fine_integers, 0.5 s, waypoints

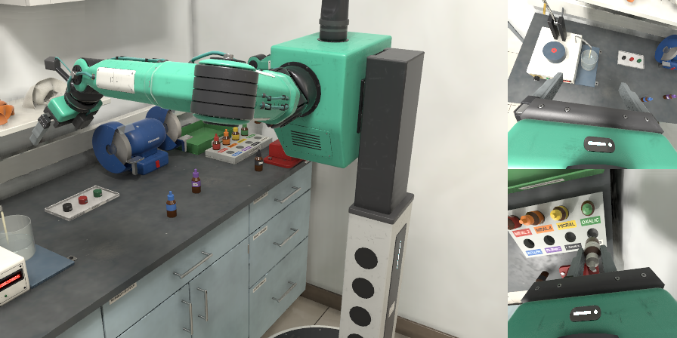R 646 -596 149, -1 1 -100, 1 -100 -1, 31. L 473 554 427, 71 -1 -71, 0 -100 1, 110. Base. Camera -520 1298 832, 49 -78 -39, -85 -53 1
64584,-59594,14947,-31324,-95,104,3070,47296,55424,42730,28900,0,11999,11000,0,0,0

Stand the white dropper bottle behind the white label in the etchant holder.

64665,-59751,9695,-31394,-96,61,2082,47266,55452,42731,28893,-3,12002,11000,-2,-3,-1
